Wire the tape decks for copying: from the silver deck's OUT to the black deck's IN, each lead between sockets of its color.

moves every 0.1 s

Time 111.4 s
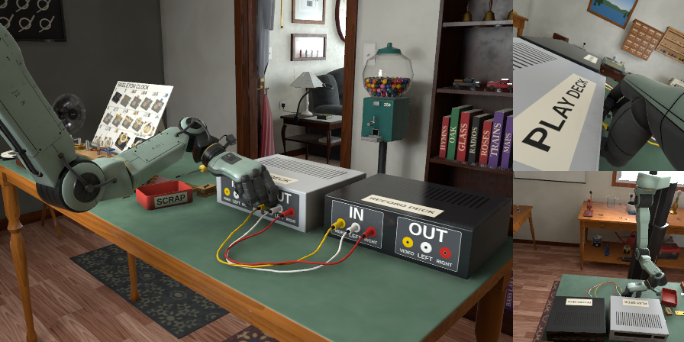C515 R504591511541591491560466428000t521543628i525568632m508554576r487552567e410562466

Rt500499500i500501500
Rt500497500i500503500
Rt500492500i499509499m500499504r500498504
Rt501492500i499509498m500499507r500497507
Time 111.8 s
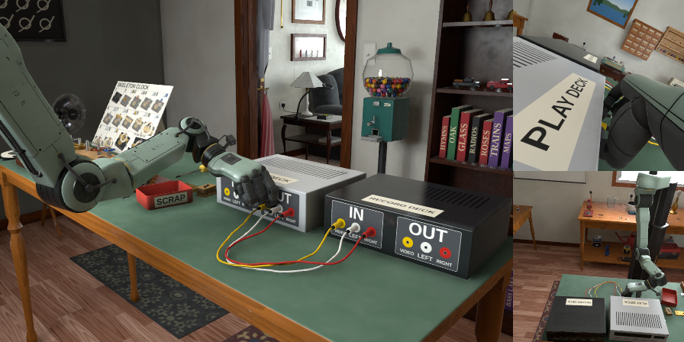C515 R504591511541591491560466428007t521537628i524574631m508553578r487551569e410562466

Rt501496500i499505499m500500507r500497509
R500500500t501501500m499500507r500499507
R497495499i500499500m499500506r500500505
R494490498i500499500m500499505r500500503
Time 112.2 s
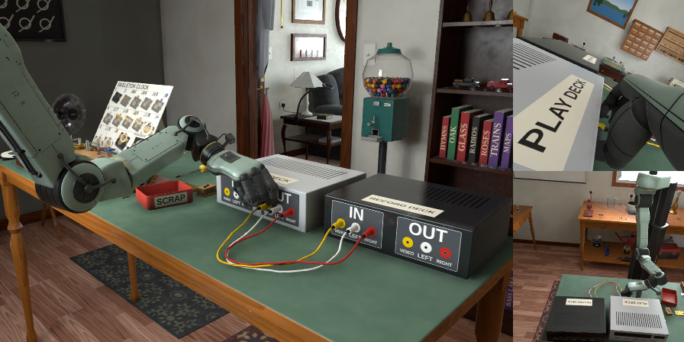C515 R503589511541591491560466428009t522536628i524577631m508553587r487549578e410563466

R491483495502499500500m500500503r500500502
R488478493504498500500m500500502
R485476488507497501500
R484475485510496501500
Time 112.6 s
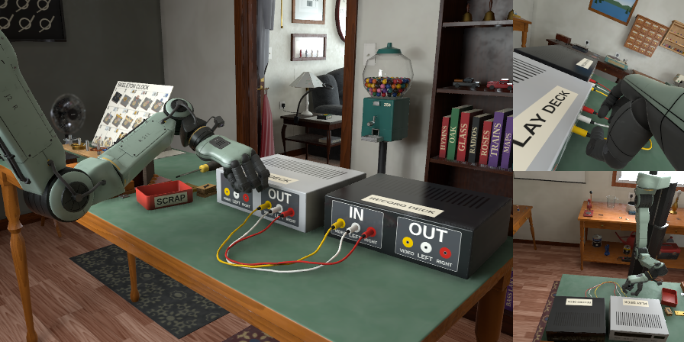C515 R497579507540592501563473427008t522537628i524577631m508553589r487549579e406565461

R483475481513495501500
R483476479514494501500
R483478478513494501500
R484479479512495501500
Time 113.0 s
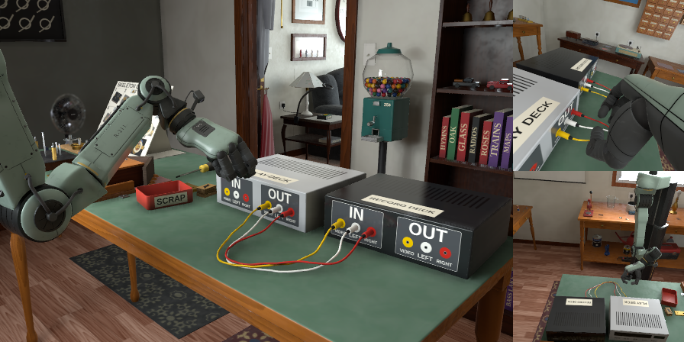C515 R489568499538590523570489430008t522537628i524577631m508553589r487549579e399570449

R486481480511495501500
R489485484508496501500
R492490488505498500500
R496496495
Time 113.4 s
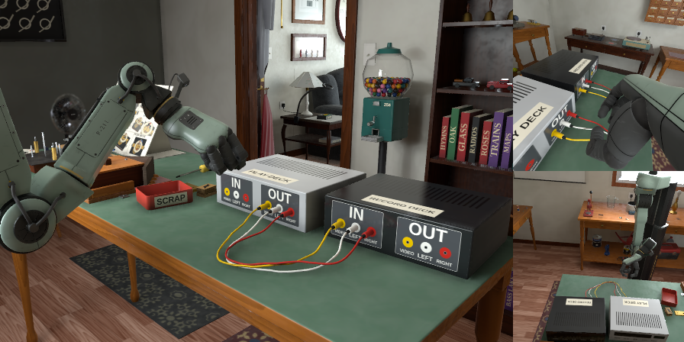C515 R484561493536586535574497432008t522537628i524577631m508553589r487549579e395572442

R499500499
hold
hold
hold
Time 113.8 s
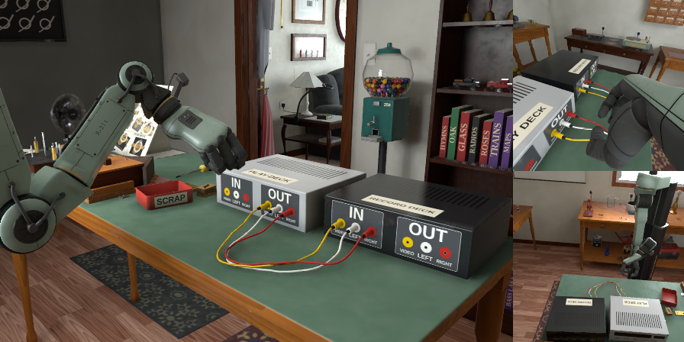C515 R484561493536587535574497432008t522537628i524577631m508553589r487549579e395572442

hold
hold
hold
hold
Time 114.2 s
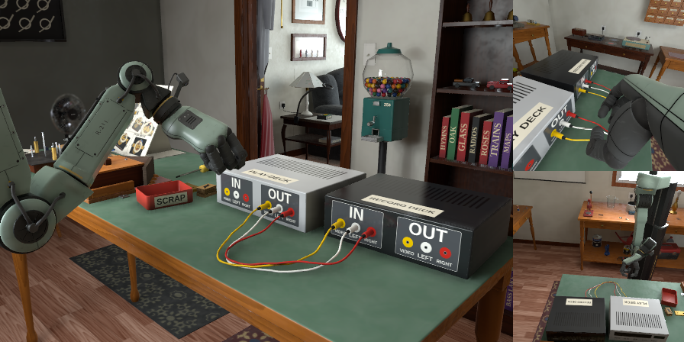C515 R484561493536587535574497432008t522537628i524577631m508553589r487549579e395572442

hold
hold
hold
hold
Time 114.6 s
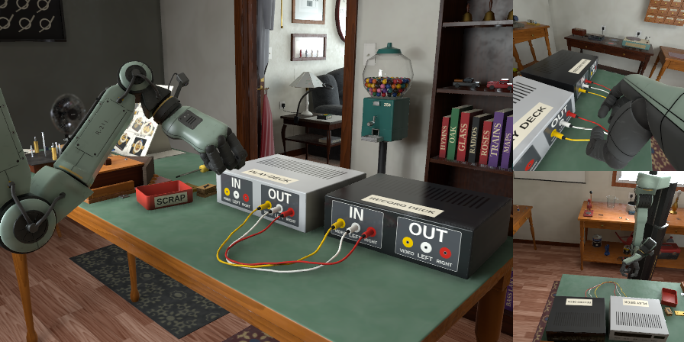C515 R484561493536587535573497432008t522537628i524577631m508553589r487549579e395572442

done
